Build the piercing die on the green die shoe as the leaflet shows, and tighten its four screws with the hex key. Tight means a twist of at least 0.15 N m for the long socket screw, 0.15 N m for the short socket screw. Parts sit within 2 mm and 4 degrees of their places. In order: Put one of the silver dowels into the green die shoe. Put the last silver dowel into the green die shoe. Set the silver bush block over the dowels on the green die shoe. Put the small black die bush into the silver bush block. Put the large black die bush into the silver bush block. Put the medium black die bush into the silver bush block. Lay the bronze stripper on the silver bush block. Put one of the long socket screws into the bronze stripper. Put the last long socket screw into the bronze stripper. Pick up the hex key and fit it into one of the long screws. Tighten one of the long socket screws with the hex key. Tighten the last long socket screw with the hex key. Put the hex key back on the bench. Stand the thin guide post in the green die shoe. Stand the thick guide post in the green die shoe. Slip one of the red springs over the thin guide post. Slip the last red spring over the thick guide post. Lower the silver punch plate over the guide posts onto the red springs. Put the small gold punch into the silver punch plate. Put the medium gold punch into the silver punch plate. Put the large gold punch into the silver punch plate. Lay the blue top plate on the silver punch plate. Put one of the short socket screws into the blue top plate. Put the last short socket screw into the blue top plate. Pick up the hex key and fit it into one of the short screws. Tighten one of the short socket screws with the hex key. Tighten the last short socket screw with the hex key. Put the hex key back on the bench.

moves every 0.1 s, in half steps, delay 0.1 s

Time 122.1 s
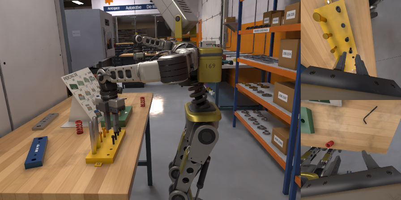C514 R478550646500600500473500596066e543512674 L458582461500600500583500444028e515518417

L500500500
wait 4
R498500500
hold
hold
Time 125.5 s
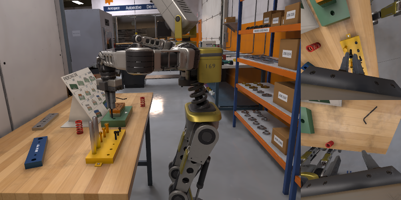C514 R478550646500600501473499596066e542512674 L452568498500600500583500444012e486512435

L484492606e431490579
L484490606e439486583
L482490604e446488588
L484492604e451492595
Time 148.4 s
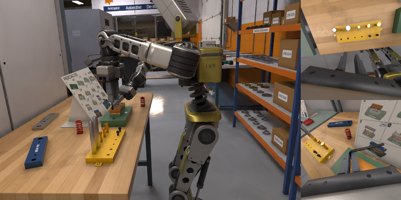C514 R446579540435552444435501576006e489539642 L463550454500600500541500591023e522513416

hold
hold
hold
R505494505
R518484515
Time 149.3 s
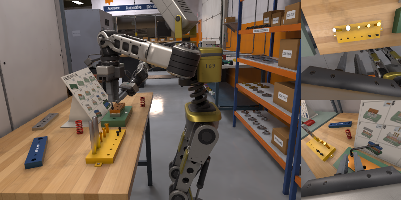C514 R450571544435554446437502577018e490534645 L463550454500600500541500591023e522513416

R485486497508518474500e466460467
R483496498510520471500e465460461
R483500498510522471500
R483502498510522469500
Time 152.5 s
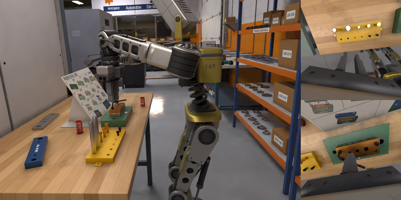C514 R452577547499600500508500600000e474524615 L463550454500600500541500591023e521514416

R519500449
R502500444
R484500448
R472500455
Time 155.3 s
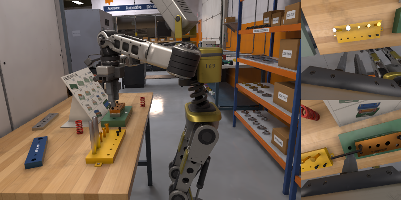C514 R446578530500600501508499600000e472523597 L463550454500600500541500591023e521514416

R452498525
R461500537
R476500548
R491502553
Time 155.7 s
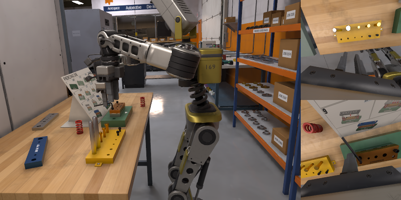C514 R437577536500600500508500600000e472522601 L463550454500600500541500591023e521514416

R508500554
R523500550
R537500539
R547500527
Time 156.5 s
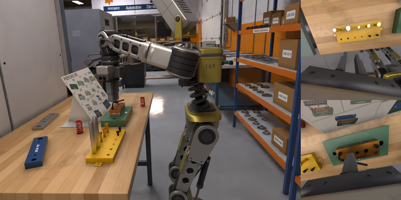C514 R450577548499600500508500600000e474523616 L463550454500600500541500591023e522514416

R526500451
R513500446
R494502446
R479502451
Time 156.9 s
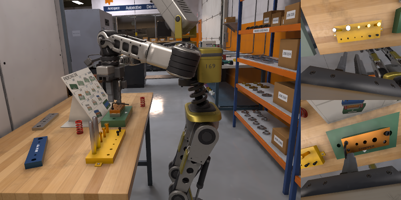C514 R455578538500600501508499600000e472524606 L463550454500600500541500591023e521514416

R465500461
R453500472
R446498489
R446498506
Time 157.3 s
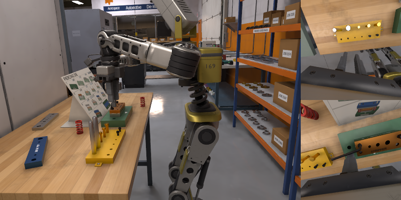C514 R447578530500600501508499600000e472524597 L463550454500600500541500591023e521514416

R449500521
R457500530e498490511
R477500524
hold
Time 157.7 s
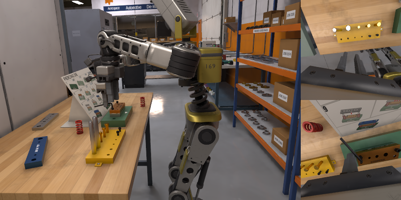C514 R437578535500600500508500600000e472522598 L463550454500600500541500591023e521514416

R500500500
hold
hold
hold
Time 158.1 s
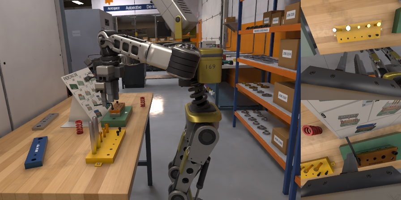C514 R437578535500600500508500600000e472522598 L463550454500600500541500591023e521514416

hold
hold
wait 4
R495500524
R494500546
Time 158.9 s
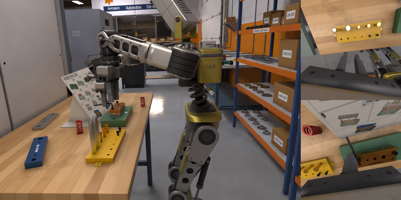C514 R437578536500600500508500600000e472522600 L463550454500600500541500591023e521514416

R504500556
R519500551
R534500542
R543500529
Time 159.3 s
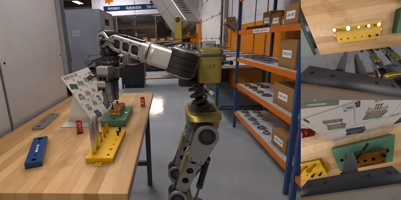C514 R439578547500600500508500600000e473523612 L463550454500600500541500591023e521514416

R550500514
R555500498
R551502482
R544502468
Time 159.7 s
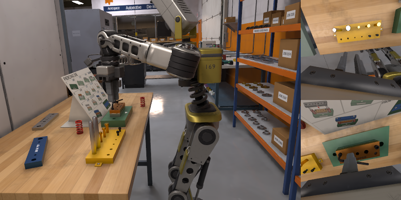C514 R450578549499600500508500600000e474524616 L463550454500600500541500591023e521514416

R535502453
R525500445e492494453
R507500439
R488500437
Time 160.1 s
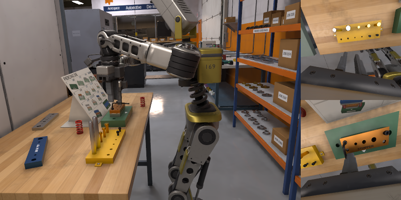C514 R456578538500600501508499600000e472523607 L463550454500600500541500591023e521514416

R469502443
R451502454
R440502470
R433500486
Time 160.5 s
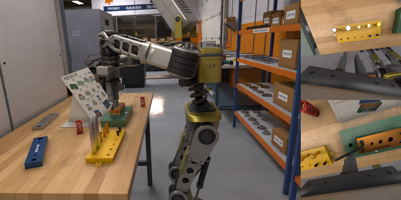C514 R448578527500600501508499600000e472524594 L463550454500600500541500591023e521514416

R434500506
R437500522
R446500534
R458500542
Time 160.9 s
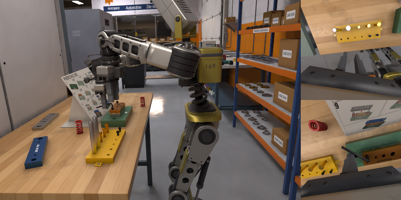C514 R435578529501600501508499600000e472523591 L463550454500600500541500591023e521514416

R470500548e497490531
R481500551e496490540
R494500548e497498544
R504500544
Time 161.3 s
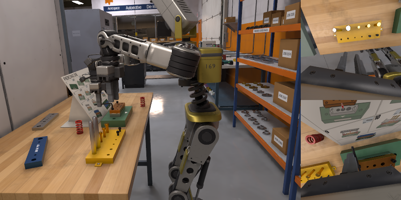C514 R429578540500600500508500600000e472522599 L463550454500600500541500591023e522514416

R508500537
R509500533
R510500525
R508500519
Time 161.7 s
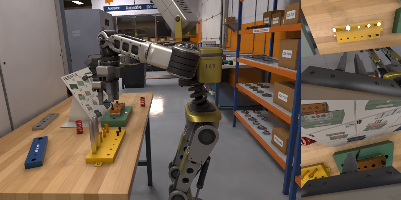C514 R431578547500600500508500600000e472523607 L463550454500600500541500591023e522514416

hold
hold
hold
R495500495
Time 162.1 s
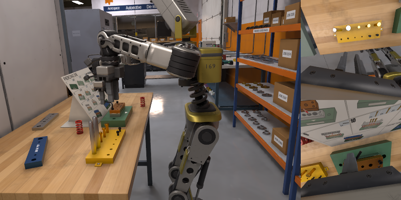C514 R432578548500600500508500600000e472523608 L463550454500600500541500591023e521514416

R491498486
R490486482
R495472487500502500500
R506464490500510500500
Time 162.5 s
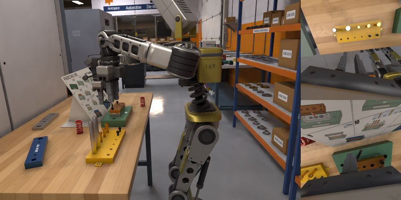C514 R430576546500600500509500600000e472521604 L463550454500600500541500591023e521514416

R517468492500520500518
R523480493500528500500
R525490492500532500500
R527498492500534500500
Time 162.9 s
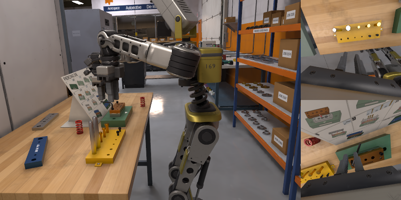C514 R434571544500600500525500597018e472519605 L463550454500600500541500591023e521514416

R529504492500534500500
R529504492500534500500e502500510
R527504492500534500500e502500508
R523504493500530500500e501502506
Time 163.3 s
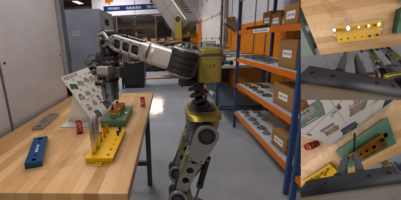C514 R440571542500600500548500587018e472520607 L463550454500600500541500591023e522513416

R521504493500526500500e501504504
R517502494500522500500e501500504
R513502495500516500500
hold
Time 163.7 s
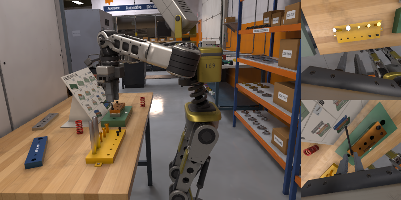C514 R444572541499600500564500577018e472520607 L463550454500600500541500591023e522513416

R502500500500502500500
hold
hold
hold
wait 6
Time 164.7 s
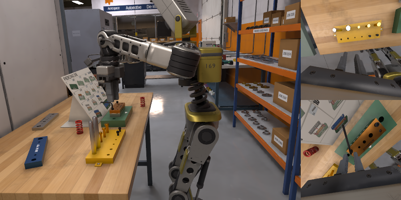C514 R445572541499600500565500576018e472520608 L463550454500600500541500591023e522513416

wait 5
R498512500500496498500
R497526503500494498500
R497532503500496500500
R498528500
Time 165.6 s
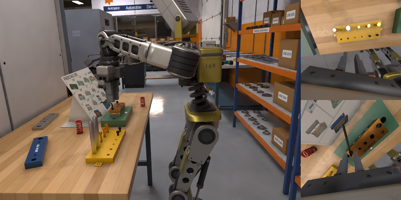C514 R444576541500600500563500577018e472523608 L463550454500600500541500591023e522513416

R500516500
hold
hold
R500500500500500500482
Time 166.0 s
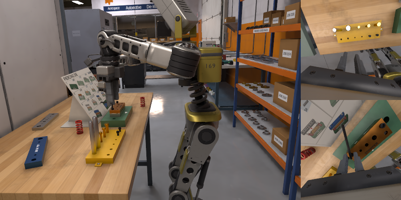C514 R444578541500600500563500577018e472524608 L463550454500600500541500591023e522513416

hold
hold
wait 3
R500480502
R500462510
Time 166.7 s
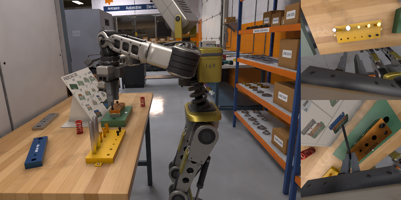C514 R444577541500600500563500577005e472523608 L463550454500600500541500591023e522513416

R504454538502504502500
R506468566505510503500
R507480589505514505500
R507490597505514505500e522486583
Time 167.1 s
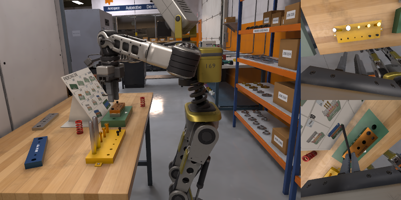C514 R445570554497600503568500573005e474520619 L463550454500600500541500591023e522513416

R508498592505514505500
R507504580505512505500
R505516552
R501528524502504500500
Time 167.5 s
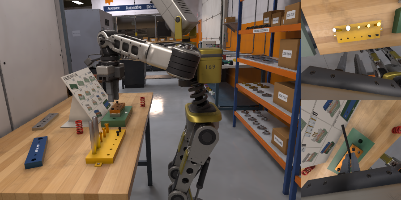C514 R447571571494600506574501568005e480519633 L463550454500600500541500591023e521514416

R499522506502502500500
hold
hold
hold
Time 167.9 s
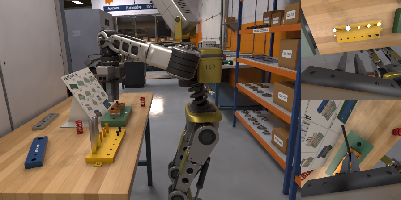C514 R447574571494600507574500567005e480521633 L463550454500600500541500591023e521514416

R500506500
R502510500
R502510502
R500506502
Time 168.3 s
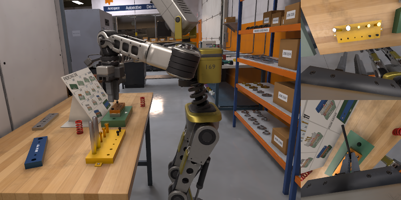C514 R447575571494600507574500567005e480521634 L463550454500600500541500591023e521514416

R498504502
R498504500
hold
R500502498
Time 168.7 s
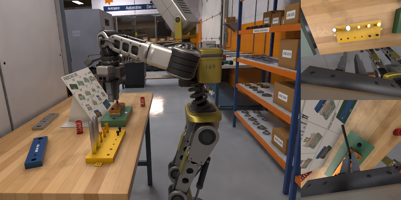C514 R447576572494600507574500567005e480522634 L463550454500600500541500591023e521514416

hold
R502502498
hold
R502502500
hold
R500502502
R500504500500504500500
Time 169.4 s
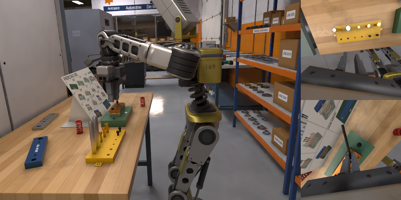C514 R447576572494600507574500567005e480522634 L463550454500600500541500591023e521514416

R500504500500506500500
R500504500500502500500
R500504500500496500500
R500502500500494500500
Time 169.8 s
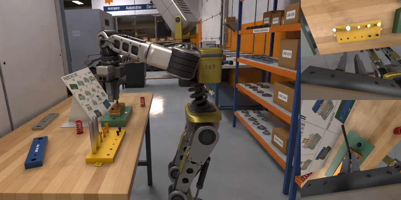C514 R447577572494600507575500566005e480522634 L463550454500600500541500591023e521514416

hold
hold
R500502500500500500513
hold
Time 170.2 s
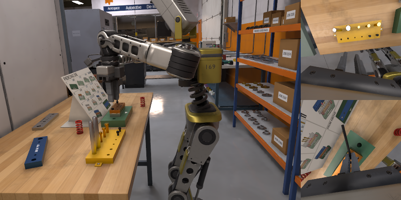C514 R447577572494600507574500567005e480522634 L463550454500600500541500591023e521514416

hold
hold
R500496500
R500478498
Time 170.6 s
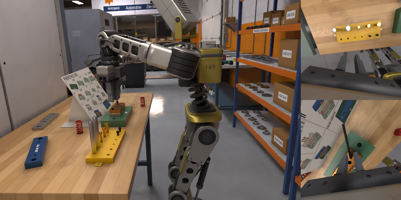C514 R447577572494600507574500567018e480522634 L463550454500600500541500591023e521514416

R502462498500498500500
R497466497500490498500
R494480499499480496482
R488490501499470496500
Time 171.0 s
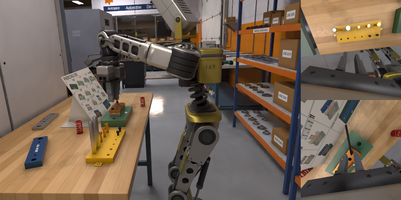C514 R446571571495600506569499573016e480520633 L463550454500600500541500591023e521514416

R486496501497466497500
R484498501497464497500e500492500
R484498501499462496500
R484496501499462496500
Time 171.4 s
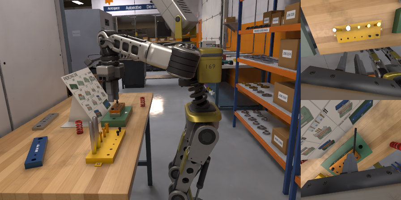C514 R443570572496600503546499589000e480518633 L463550454500600500541500591023e521513416

R486498501497462497500
R484498501497462497500
R484500501497462497500
R486510501499466496500
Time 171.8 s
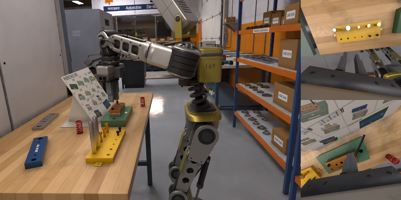C514 R440569572499600501520500598000e479519632 L463550454500600500541500591023e522514416

R488522501500470498500
R492532500500480500500
R498536500
R500526500
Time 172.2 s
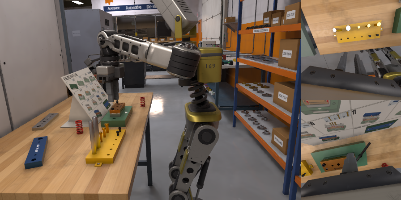C514 R438576572500600500504500600000e479522631 L463550454500600500541500591023e522514416

hold
hold
hold
R505500513
R510500526
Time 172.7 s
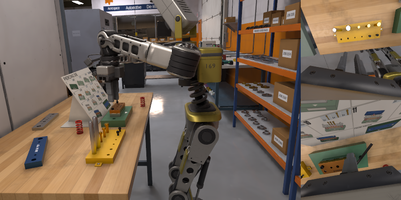C514 R438577572499600500505500600000e479523632 L463550454500600500541500591023e522514416

R519500533
R529500530
R540500524500500498500e523496538
R549500516e522496534
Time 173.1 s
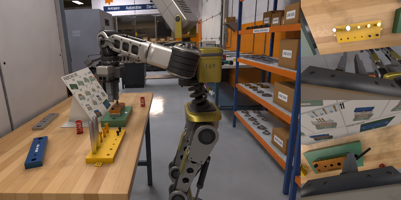C514 R443577579499600500505500600000e484523640 L463550454500600500541500591023e522514416

R552500503e515498523
R552502486e506498509
R545502470e497504497
R534500458e488504482
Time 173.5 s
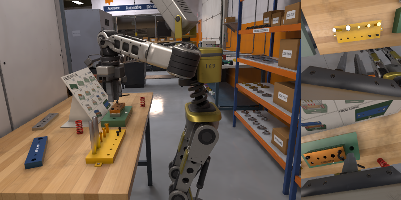C514 R454577578500600500505500600000e485522642 L463550454500600500541500591023e522513416

R520500451e478502466
R504500446
R486500448
R471500453
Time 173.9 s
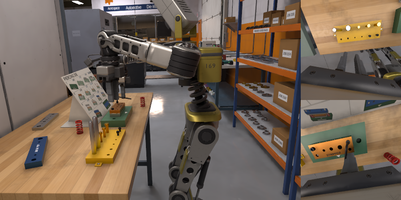C514 R457577567500600500505500600000e480523634 L463550454500600500541500591023e522513416

R458500466
R450500478
R446500496
R447500512
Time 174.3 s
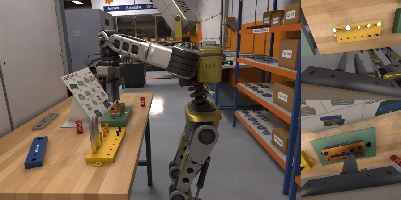C514 R448577561501600500505500600000e477523626 L463550454500600500541500591023e522513416

R453500529
R464500541
R478500550
R494500555
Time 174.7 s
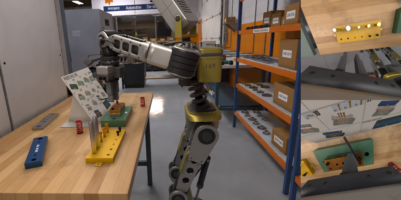C514 R439577567500600500505500600000e478523629 L463550454500600500541500591023e522513416

R512500553e523492548
R527500547
R541500536
R550500522
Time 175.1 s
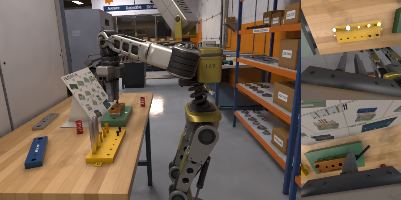C514 R442577578500600500505500600000e483522639 L463550454500600500541500591023e522514416

R555500506
R553500490
R547502473
R536502461
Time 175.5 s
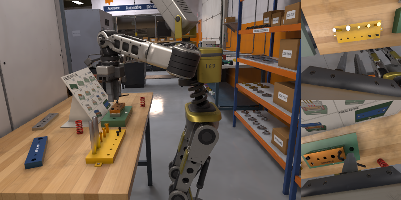C514 R453577578500600500505500600000e486523642 L463550454500600500541500591023e521514416

R522500452
R509500447
R492500446
R477500450
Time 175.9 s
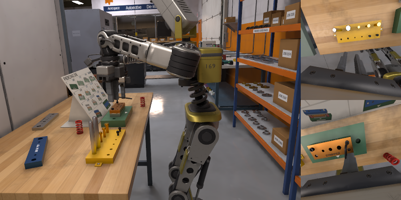C514 R457577568500600500505500600000e481524634 L463550454500600500541500591023e521514416

R461500462
R452500476e484494465
R447500491e488488474
R446500508e495496489
